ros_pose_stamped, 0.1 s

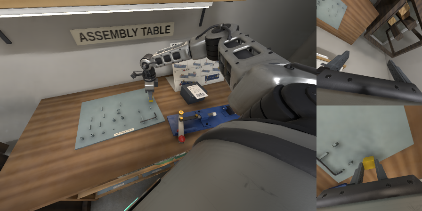R 499 -308 903, -1 0 -100, 81 -59 0, 31. L 381 342 1440, 44 16 -88, -19 98 8, 110. Base. Head -39 48. Camera 102 -49 1339, 52 -42 -74, -62 -78 0
right_pose: {position: {x: 0.4990, y: -0.3081, z: 0.9031}, orientation: {x: -0.892, y: -0.452, z: 0.003, w: 0.001}}
right_gripper: {position: 0.0307}
left_pose: {position: {x: 0.3809, y: 0.3423, z: 1.4397}, orientation: {x: -0.084, y: 0.966, z: 0.061, w: 0.235}}
left_gripper: {position: 0.1100}
base: {forward: 0.0000, left: 0.0000, turn_left: 0.000}
head: {pan: -0.674, tilt: 0.836}

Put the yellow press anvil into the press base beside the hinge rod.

right_pose: {position: {x: 0.4949, y: -0.3100, z: 0.9351}, orientation: {x: -0.892, y: -0.452, z: 0.004, w: 0.001}}
right_gripper: {position: 0.0210}
left_pose: {position: {x: 0.3806, y: 0.3424, z: 1.4398}, orientation: {x: -0.084, y: 0.966, z: 0.061, w: 0.235}}
base: {forward: 0.0000, left: 0.0000, turn_left: 0.001}
head: {pan: -0.672, tilt: 0.837}
